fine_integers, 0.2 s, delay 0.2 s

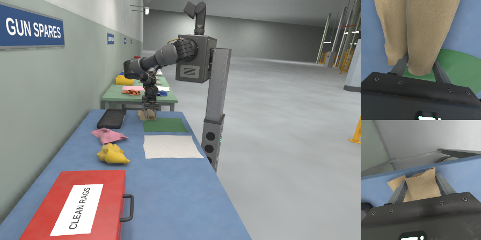R 474 -187 815, 0 0 -100, -88 -48 0, 72. L 365 -11 815, 0 0 -100, -88 -48 0, 61. Base. Camera -291 1475 1351, 26 -91 -32, -95 -30 7
47364,-18739,81452,26978,-16088,68,7190,36489,-1141,81522,-26982,16054,-50,6124,0,0,0

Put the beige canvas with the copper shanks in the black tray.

47374,-18743,81416,26964,-16099,64,6161,36484,-1151,81514,-26991,16063,-45,6118,-3,0,-3
